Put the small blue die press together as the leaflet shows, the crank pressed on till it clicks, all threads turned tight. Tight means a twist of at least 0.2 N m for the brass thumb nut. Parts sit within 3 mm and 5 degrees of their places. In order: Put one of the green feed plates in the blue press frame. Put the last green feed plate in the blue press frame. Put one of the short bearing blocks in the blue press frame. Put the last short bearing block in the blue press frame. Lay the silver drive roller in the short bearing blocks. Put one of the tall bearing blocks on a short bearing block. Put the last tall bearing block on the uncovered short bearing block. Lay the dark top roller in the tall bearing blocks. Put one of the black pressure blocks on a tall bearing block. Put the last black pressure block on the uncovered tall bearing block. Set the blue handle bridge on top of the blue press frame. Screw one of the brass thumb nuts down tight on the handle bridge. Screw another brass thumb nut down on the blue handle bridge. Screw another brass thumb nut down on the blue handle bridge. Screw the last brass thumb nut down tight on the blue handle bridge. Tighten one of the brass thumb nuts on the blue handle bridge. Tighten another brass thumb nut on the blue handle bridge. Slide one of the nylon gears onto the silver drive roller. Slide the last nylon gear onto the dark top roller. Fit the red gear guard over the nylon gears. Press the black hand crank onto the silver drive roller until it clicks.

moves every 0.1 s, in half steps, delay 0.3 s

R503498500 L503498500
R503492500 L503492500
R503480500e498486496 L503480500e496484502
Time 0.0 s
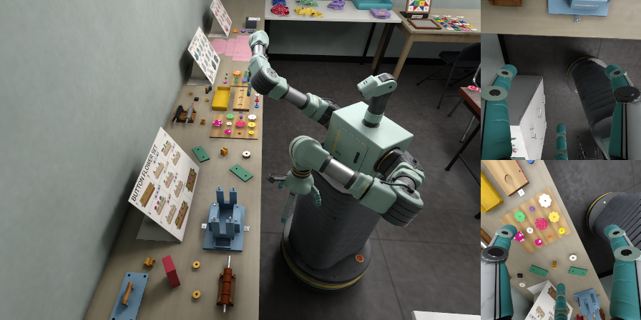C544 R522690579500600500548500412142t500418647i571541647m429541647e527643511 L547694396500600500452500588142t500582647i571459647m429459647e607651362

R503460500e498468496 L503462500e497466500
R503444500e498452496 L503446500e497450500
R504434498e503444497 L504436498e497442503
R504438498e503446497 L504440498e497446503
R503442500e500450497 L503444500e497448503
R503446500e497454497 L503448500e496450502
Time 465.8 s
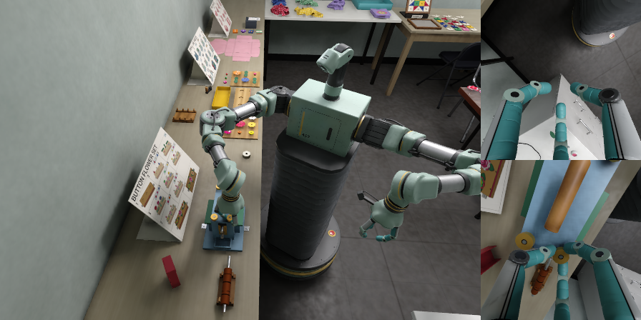C544 R492723400496600509598506480019t500483646i517503645m486512645e475662463 L609704373491600501521501598036t500526647i522487646m477487647e684648389

hold
R502498501498544506500
R502498501496580507500
R502498501496576507500
hold
hold
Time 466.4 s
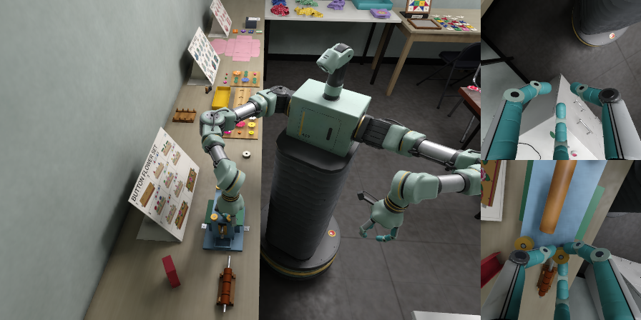C544 R492723400496600509595506469019t500483646i517503645m486512645e475662463 L609704373491600501521501598036t500526647i522487646m477487647e684648389

hold
hold
R501498498497546503500
R501498498496582507500
R500498500496578507500
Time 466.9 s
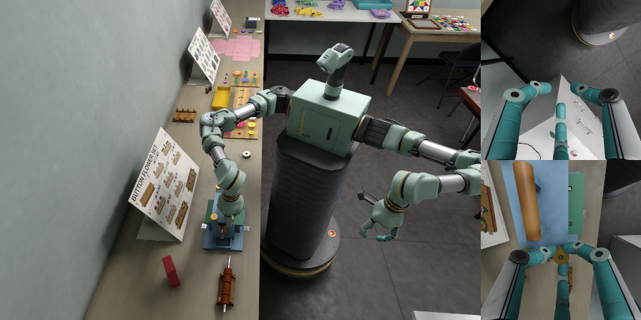C544 R492723400496600509580508441019t500483647i517502645m486513645e475664463 L609704373491600501521501598036t500526647i522487646m477487647e684648389

hold
R500498500499516502500t501515493i480509493m508476491
R497498497t501515492i481510494
Rt501516492i485504494
hold
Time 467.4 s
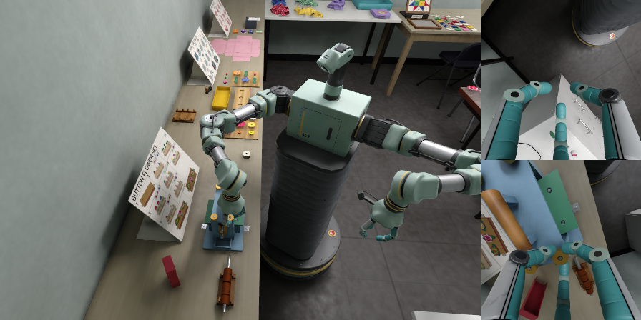C544 R492723400496600509553510415019t500483647i515503644m486515645e475666463 L609704374491600501521501598036t500526647i522487646m477487647e683648389

Rt501517492i488501495
R494498500499510502500
R494498500498544506500
R494498500496578507500
R493498502496572507500
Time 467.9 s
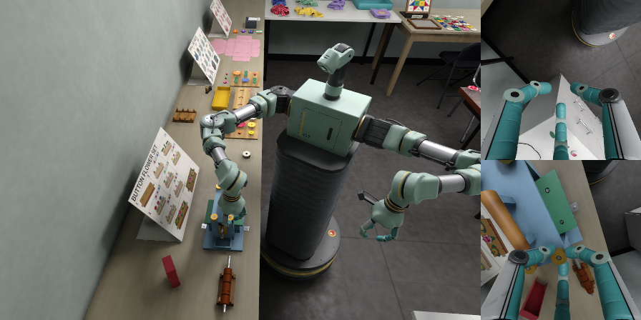C544 R493723400496600509551510414019t500481647i512509645m486513645e475666462 L609704373491600501520501598036t500526647i522487646m477487647e683648388

Rt501518492i491496496
R499498504499514502500t501518492i493492496m508481492
hold
Rt501517491i491491495
hold
